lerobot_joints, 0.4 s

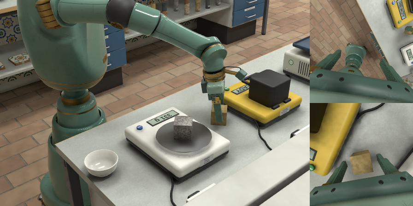R joints -67 145 36 64 138 -58 33, 617 -370 42, 17 0 -99, -5 -100 -1, 84. L joints 129 1 -95 66 163 -123 108, 475 -26 343, 0 0 -100, 0 -100 0, 110. Torso joints 331. Camera 569 -1511 745, -12 85 -51, 99 12 -3
{"right_j1.pos": -66.9, "right_j2.pos": 145.4, "right_j3.pos": 36.5, "right_j4.pos": 64.2, "right_j5.pos": 138.5, "right_j6.pos": -58.1, "right_j7.pos": 33.2, "right_grip.pos": 76, "left_j1.pos": 128.6, "left_j2.pos": 1.4, "left_j3.pos": -95.0, "left_j4.pos": 65.6, "left_j5.pos": 163.1, "left_j6.pos": -123.1, "left_j7.pos": 108.0, "left_grip.pos": 100, "t1.pos": 331.4}

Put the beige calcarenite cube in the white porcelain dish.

{"right_j1.pos": -66.9, "right_j2.pos": 146.1, "right_j3.pos": 34.2, "right_j4.pos": 64.5, "right_j5.pos": 139.2, "right_j6.pos": -55.2, "right_j7.pos": 32.2, "right_grip.pos": 76, "left_j1.pos": 128.5, "left_j2.pos": 1.5, "left_j3.pos": -95.0, "left_j4.pos": 65.6, "left_j5.pos": 163.0, "left_j6.pos": -123.0, "left_j7.pos": 107.9, "left_grip.pos": 100, "t1.pos": 331.9}
